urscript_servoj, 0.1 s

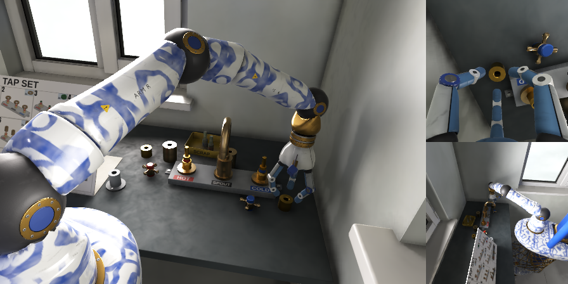R joints 4 68 -48 67 46 68 -112, 561 -275 58, -8 0 -100, 50 87 -4, 48, tips 0 -32 147, 28 16 146, -28 16 146. Torso joints 560. Base. Camera -78 -299 564, 79 32 -52, 40 -91 6
servoj([0.0679, 1.1857, -0.8428, 1.1726, 0.7957, 1.1854, -1.9493])
rq_move(169)
set_thumb([0.000, -0.032, 0.147])
set_index([0.028, 0.016, 0.146])
set_middle([-0.028, 0.016, 0.146])
set_torso([0.560])
set_base([0.000, 0.000, 0.0000])

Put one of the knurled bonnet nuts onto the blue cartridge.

servoj([0.0687, 1.1929, -0.8451, 1.1631, 0.7936, 1.1963, -1.9230])
set_index([0.027, 0.016, 0.146])
set_middle([-0.028, 0.015, 0.147])
set_base([0.000, 0.000, 0.0001])
